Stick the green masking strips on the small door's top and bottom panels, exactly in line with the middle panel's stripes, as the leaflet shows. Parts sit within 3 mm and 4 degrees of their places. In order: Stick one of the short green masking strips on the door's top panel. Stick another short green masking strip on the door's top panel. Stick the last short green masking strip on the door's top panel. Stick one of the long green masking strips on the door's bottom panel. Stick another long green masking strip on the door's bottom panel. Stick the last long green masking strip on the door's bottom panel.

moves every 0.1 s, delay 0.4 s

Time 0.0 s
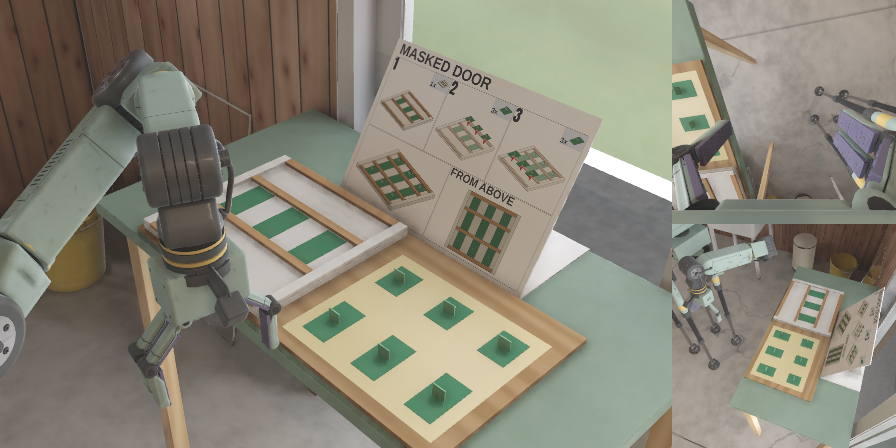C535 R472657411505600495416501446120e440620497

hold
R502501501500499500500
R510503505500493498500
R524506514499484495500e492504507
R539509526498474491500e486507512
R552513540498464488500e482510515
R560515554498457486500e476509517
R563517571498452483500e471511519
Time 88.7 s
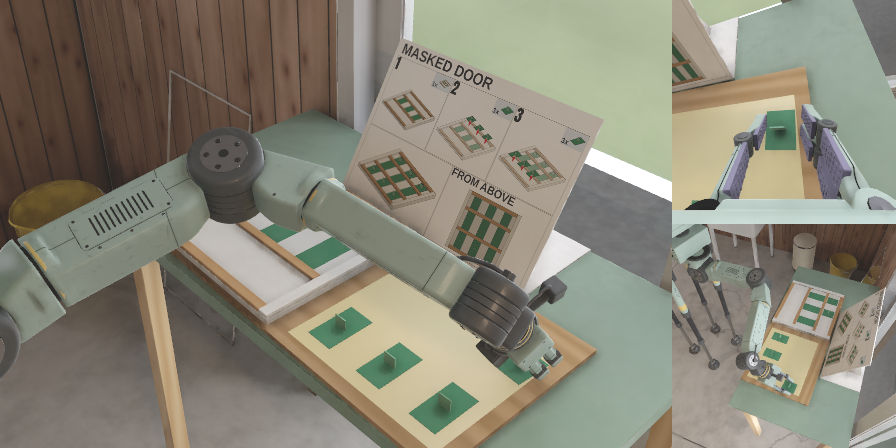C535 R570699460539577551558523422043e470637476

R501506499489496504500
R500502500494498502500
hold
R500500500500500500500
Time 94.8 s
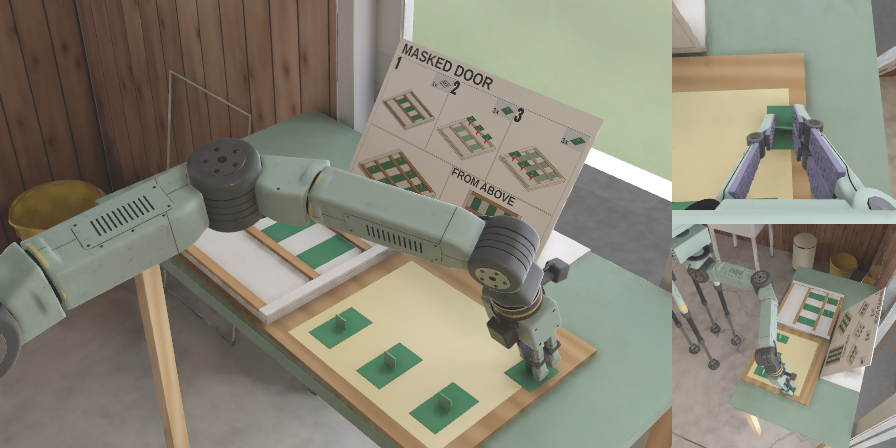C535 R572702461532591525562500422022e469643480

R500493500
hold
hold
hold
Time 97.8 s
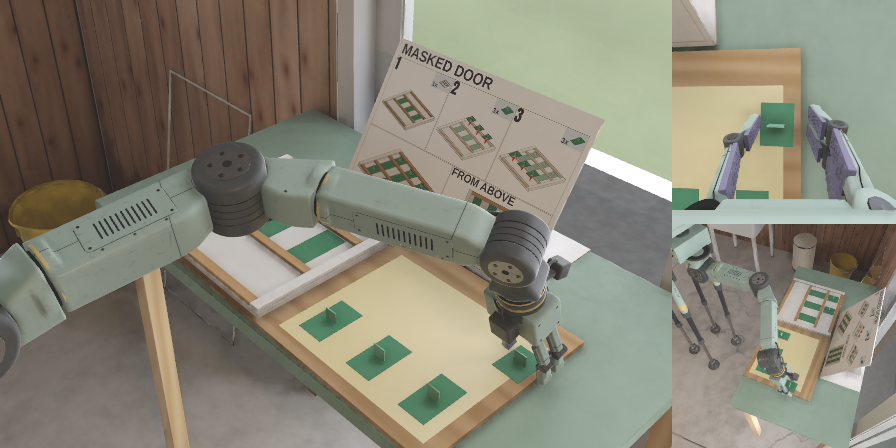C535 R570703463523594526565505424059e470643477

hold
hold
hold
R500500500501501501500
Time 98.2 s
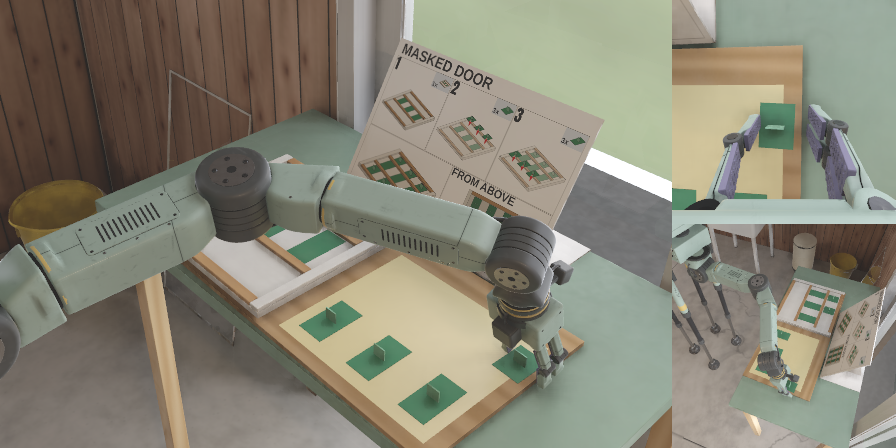C535 R570704463520594528566508425059e472644475

hold
hold
hold
R512499487505501505500
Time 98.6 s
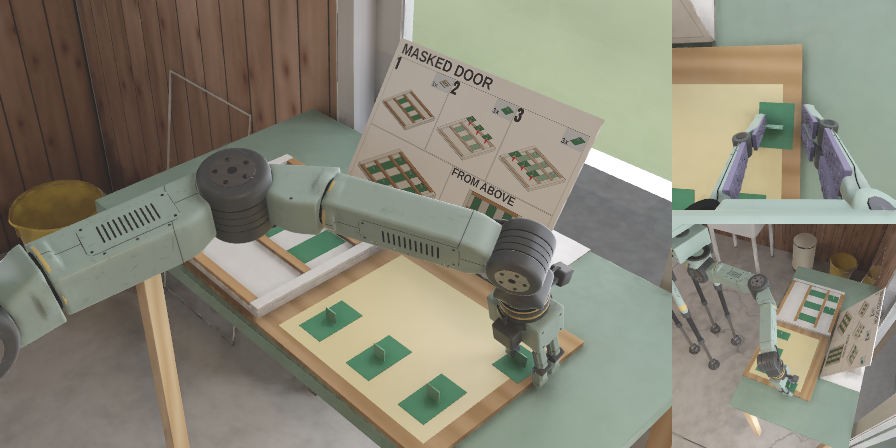C535 R570705463520594528566508425045e472644475

R523497475510501509500
R525496470511501508500
R513497480
hold
R501498497
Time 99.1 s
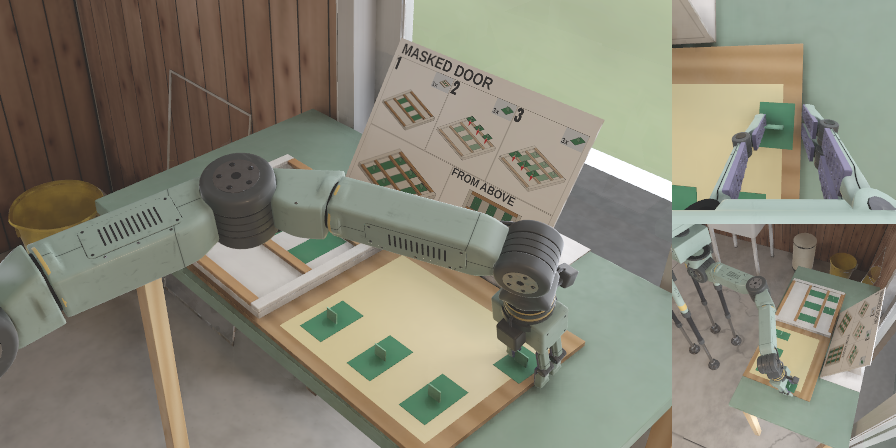C535 R572705462516594531566513426046e474644472

hold
hold
hold
hold
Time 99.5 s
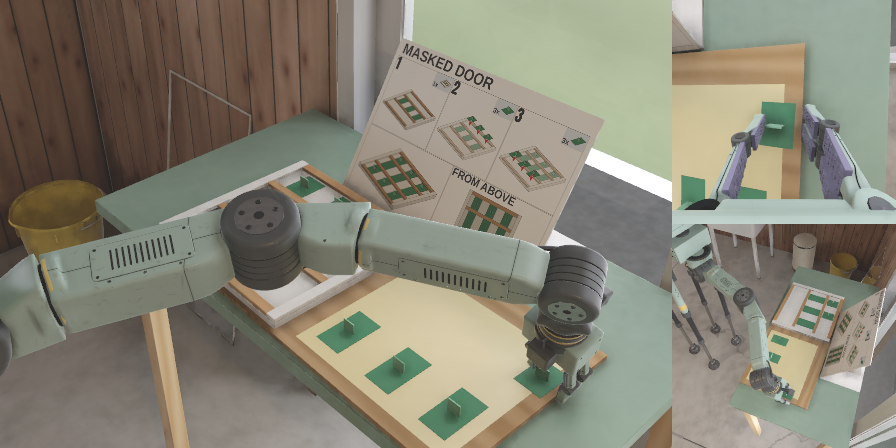C535 R577704456512592537566521427047e482646455

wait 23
R498498500
R495498504
R489498511
R484498517
R480498523
R481498524
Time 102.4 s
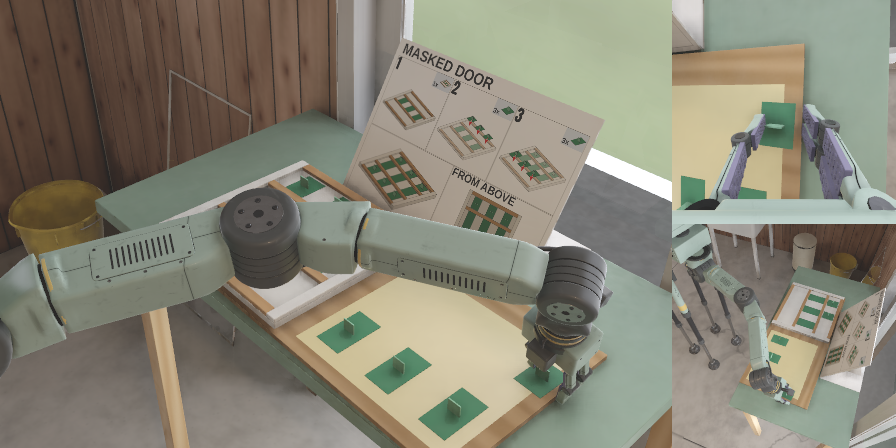C535 R577704456512592537565521427047e481646456

R485498520
R489498515501501503510
R495498507
R500499501501501501500
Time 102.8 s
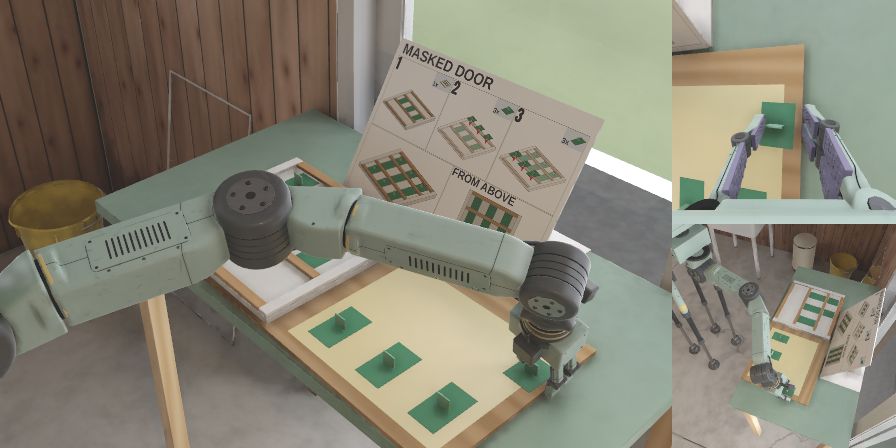C535 R572704459513592537565520427047e478644464

R501500499499500495500
R500501500496501489500
R499500503494501485500
R499500501494501486500
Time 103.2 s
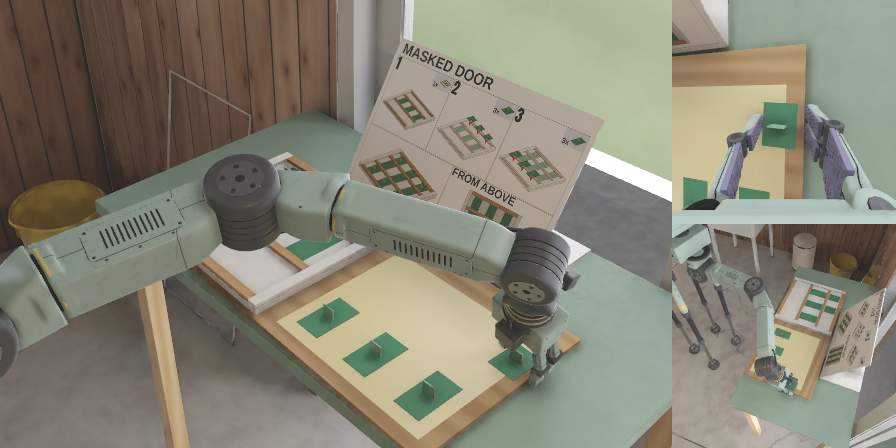C535 R568704465512592537565521427057e475643470

R499500500496501491500
hold
R500500500499500499500
hold
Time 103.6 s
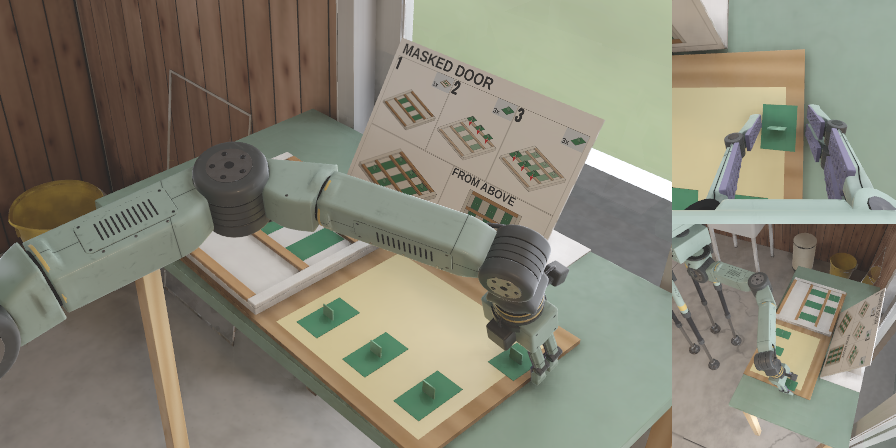C535 R569704465524591533566509426057e470642478

hold
hold
R501501499
R501502499500500500477
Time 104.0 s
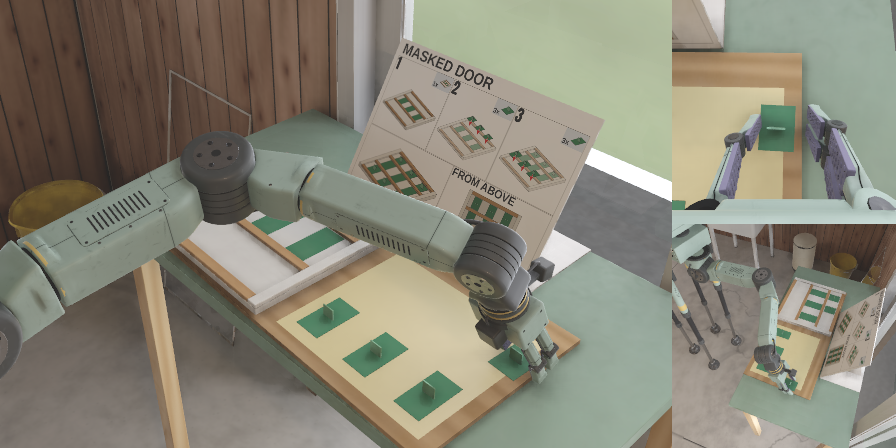C535 R568704465532590530566501425057e466642483

R501501498
hold
hold
hold
hold
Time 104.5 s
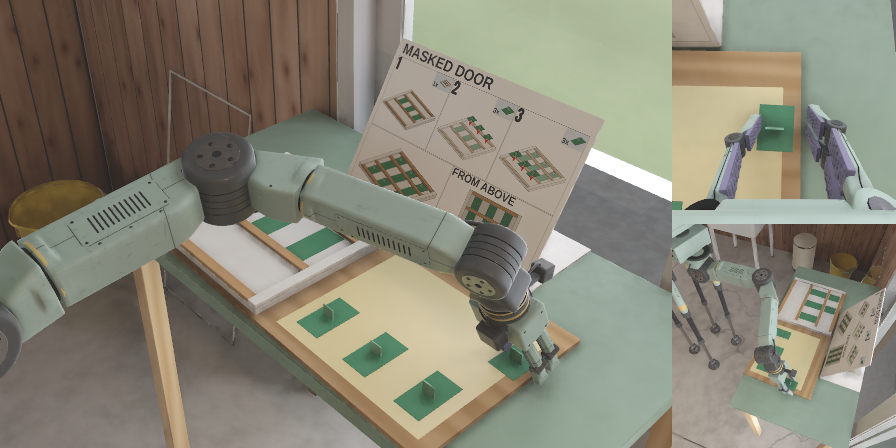C535 R569704464532590529566501425057e466642483

hold
hold
hold
hold
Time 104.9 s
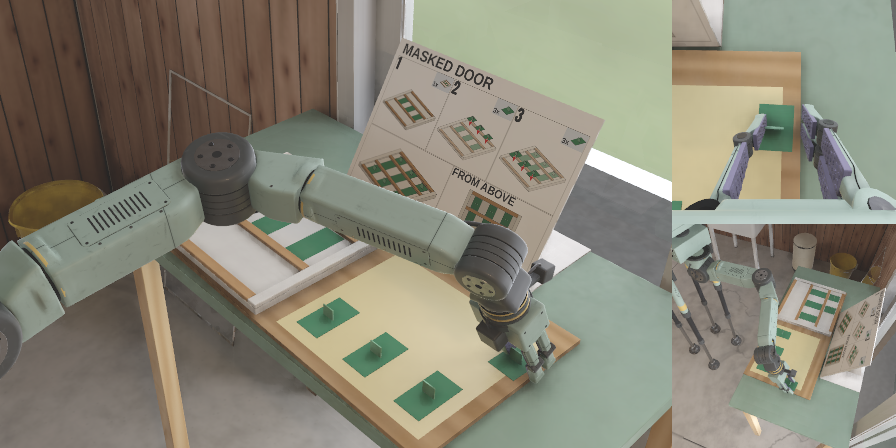C535 R569705464532590530566501425044e466642483

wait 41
R501500499
hold
R502500498
R503500497
R504500496
R505500495500501500500
hold
hold
hold
R516499483507501505500
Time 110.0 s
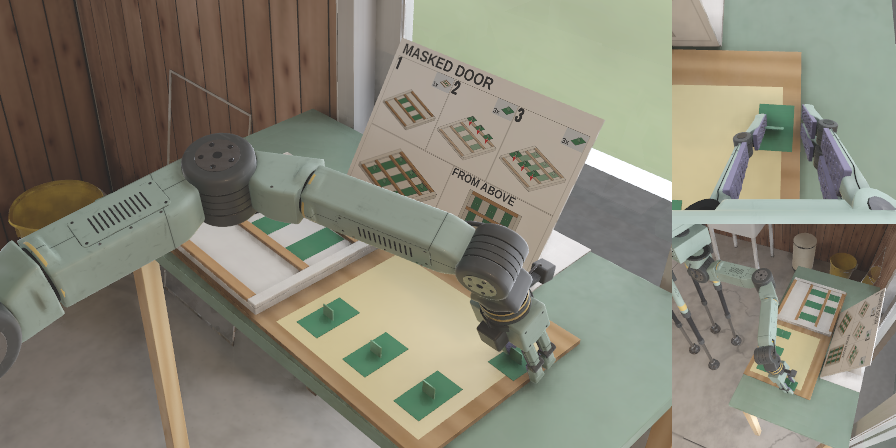C535 R569705464532590530567501425044e467643482

R525497472512501510500
R522496472510502508500
hold
R499498503502500500500
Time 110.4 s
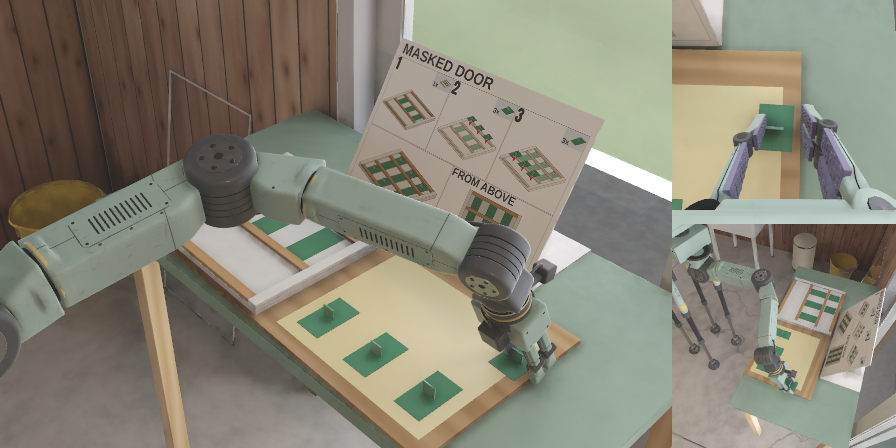C535 R569705464531590530567502426044e467643482

hold
R501501498
R502500498
R503500498
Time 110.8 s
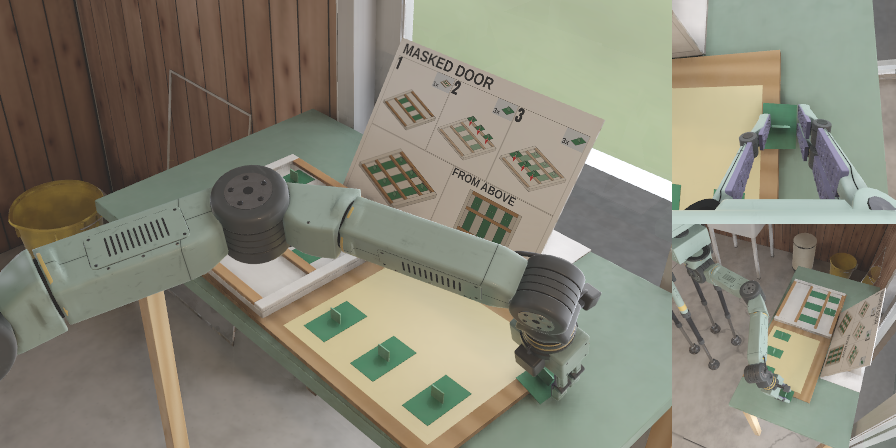C535 R576704455523589539565516426034e478643464

R503500496
R503499495500500500504
R502497497501501499500
R501495499502502498500
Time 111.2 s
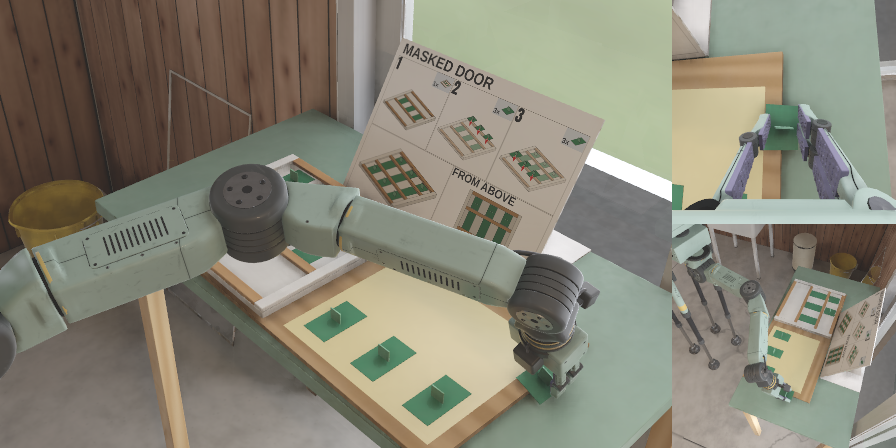C535 R576704456523589540565517426034e478643464

R499490499502502498500
R498486497502502498500
R498487495502502498500
R497492496502502499500
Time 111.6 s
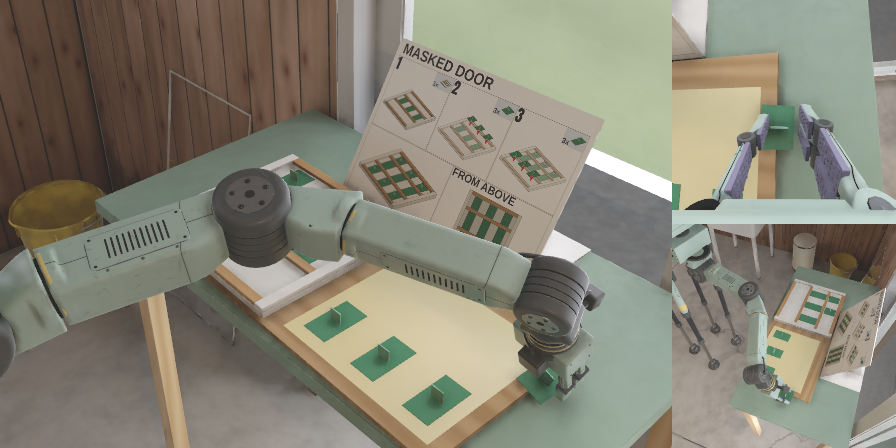C535 R577703454523589540565517426038e479644462

R497496497502501500500
R498497498
R499498498
hold
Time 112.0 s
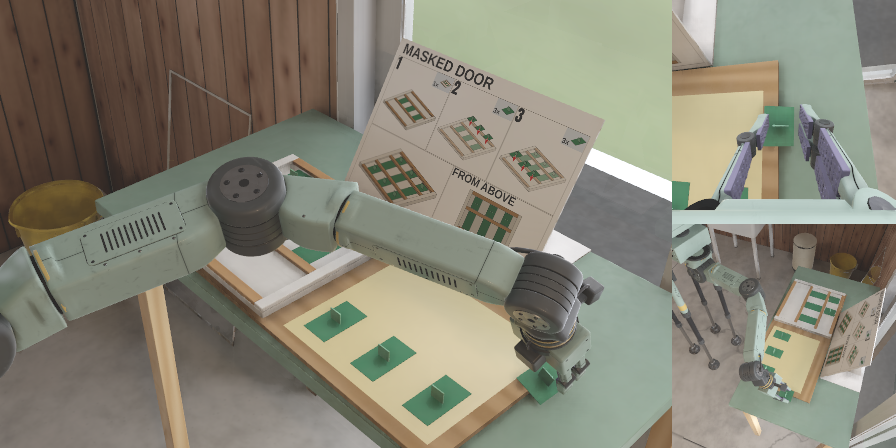C535 R577699454527587542563517424038e477640464

R500500500500500500495
hold
hold
hold
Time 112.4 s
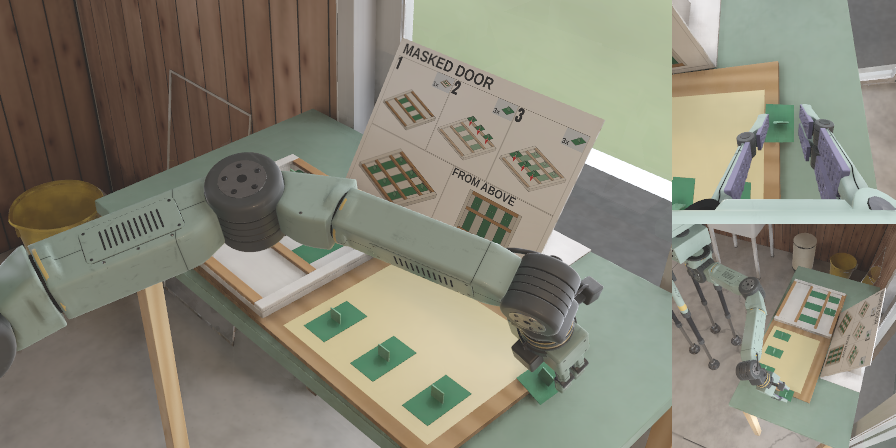C535 R576697452528586544562519424038e477639464

hold
hold
hold
hold
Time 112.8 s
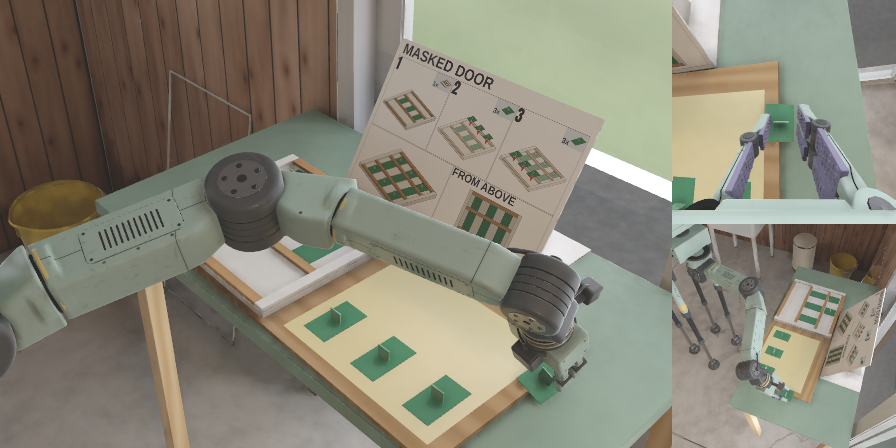C535 R576697452528586544562519424033e477639464

hold
hold
R499501502502501502500
R498504505503502503500
R500510507503501502500
R502516509
R503515507
R502510504
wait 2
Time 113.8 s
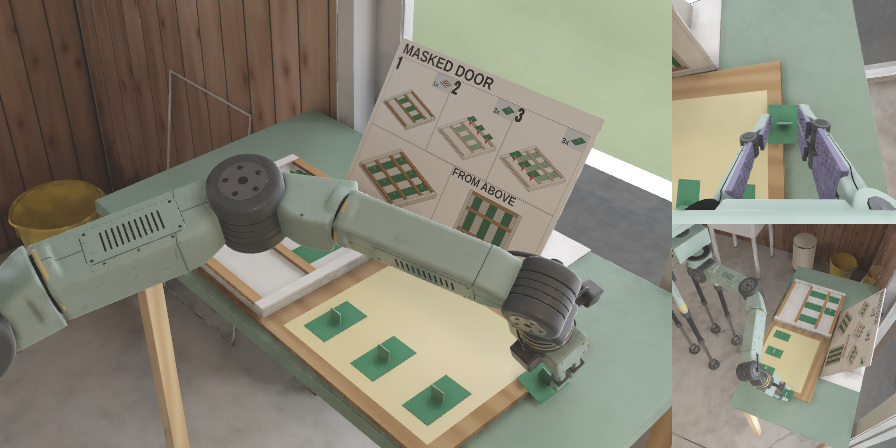C535 R575699454526585546560523424033e477640464

R500500500500500500466
hold
hold
hold
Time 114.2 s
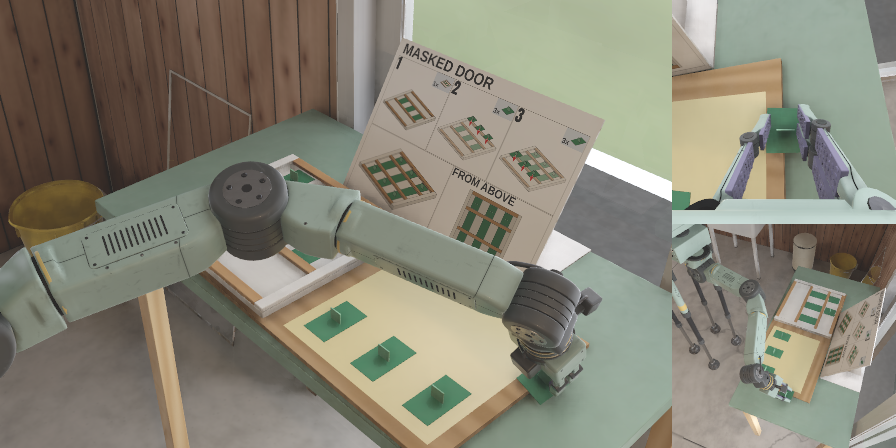C535 R576703456526585546561523424033e478642464

hold
hold
hold
hold
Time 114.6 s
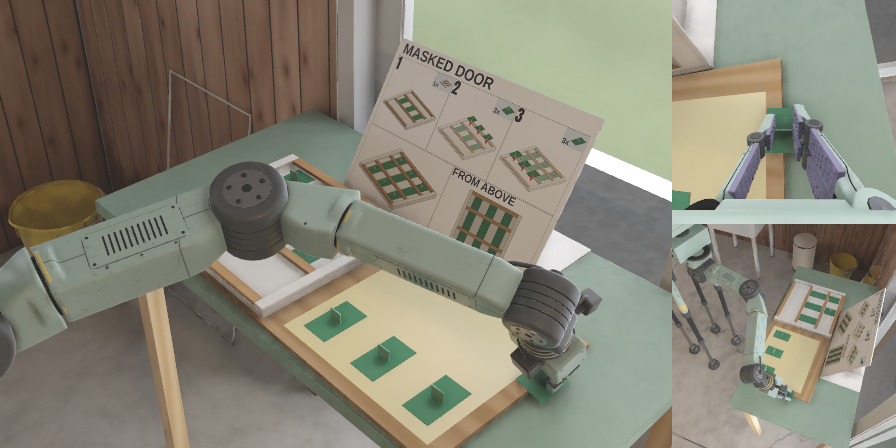C535 R576703456526585546561523424021e478642464

R500495500
R500490500499500500500
R501482500494500496500
R501480500489500492500
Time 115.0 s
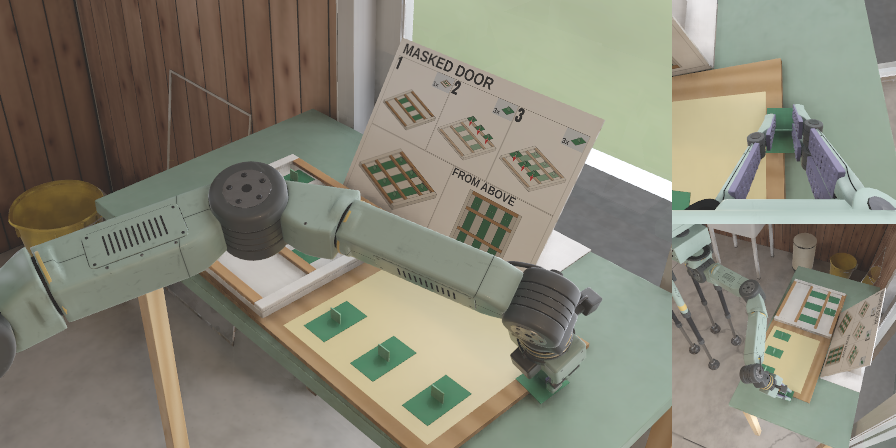C535 R576703456526585546561523424021e478642464

R500485501491500493500
hold
hold
hold
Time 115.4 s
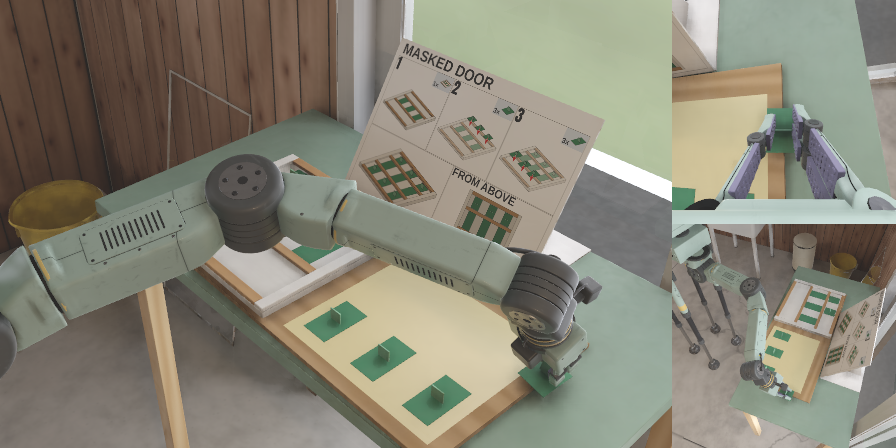C535 R576698456529586542561517423021e477640465

R497491505500500499500
R492483511499500499500
R484478524499499499500
R476481535
